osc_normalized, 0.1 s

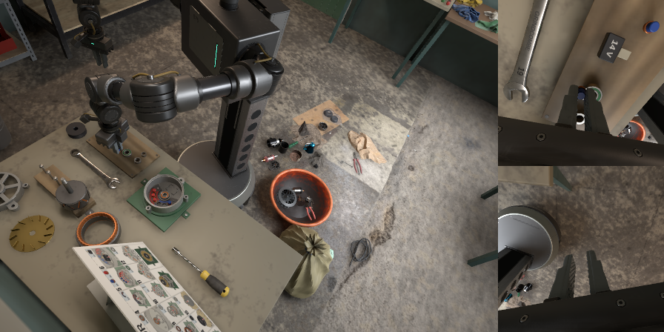R 418 -323 121, 0 0 -100, 60 -80 0, 18. L 525 70 60, 1 -1 -100, -85 -53 0, 11. Base. Camera 646 783 973, -45 -37 -81, -80 58 18

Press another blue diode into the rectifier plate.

[0.000, 0.000, 0.000, 0.000, 0.000, 0.000, 0.68, -0.024, 0.140, 0.028, -0.002, 0.004, 0.066, 1.00, 0.000, 0.000, 0.000]
